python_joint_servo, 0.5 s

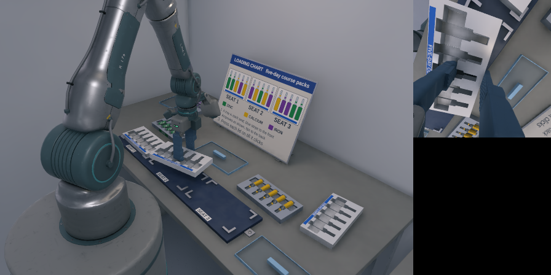R joints -18 31 124 -2 24 101, 450 134 81, 1 -1 -100, 99 15 1, 48. Torso joints 252. Base. Camera -200 -585 718, 61 60 -52, 70 -72 -1
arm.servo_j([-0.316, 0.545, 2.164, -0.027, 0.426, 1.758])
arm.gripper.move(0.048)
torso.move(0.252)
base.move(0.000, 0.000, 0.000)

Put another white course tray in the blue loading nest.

arm.servo_j([-0.435, 0.605, 2.169, -0.020, 0.359, 2.155])
arm.gripper.move(0.042)
